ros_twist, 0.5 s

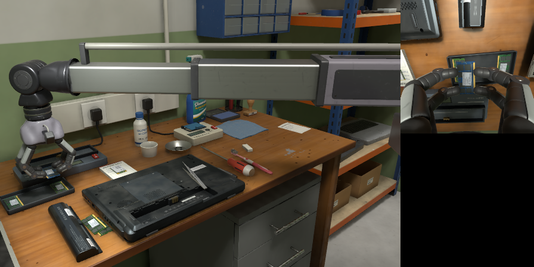R 1014 27 58, 0 0 -100, 73 69 -1, 23, tips 18 -21 130, 18 18 130, -18 19 130, -18 -20 131. Camera 554 769 463, 10 -93 -36, -99 -10 -1

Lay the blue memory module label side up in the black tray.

twist: {linear: {x: 0.047, y: 0.033, z: 0.000}, angular: {x: 0.01, y: -0.01, z: 0.06}}
gripper: {position: 0.021}
thumb: {thumb_x: 0.000, thumb_y: 0.000, thumb_z: 0.000}
index: {index_x: 0.000, index_y: 0.000, index_z: 0.000}
middle: {middle_x: 0.000, middle_y: 0.000, middle_z: 0.000}
ring: {ring_x: 0.000, ring_y: 0.000, ring_z: 0.000}
